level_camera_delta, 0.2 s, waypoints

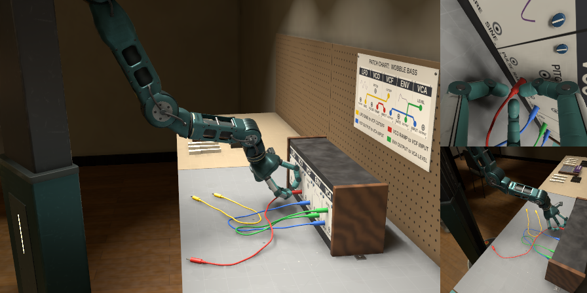R 206 525 1342, 70 70 -9, 39 -50 -78, 19, tips 0 -18 136, 16 9 136, -15 9 136. Base. Camera 576, -1 27 96, 100 2 0

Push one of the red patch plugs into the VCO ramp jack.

R497500500500500500501t500501500i501501501m501500500 B500500500
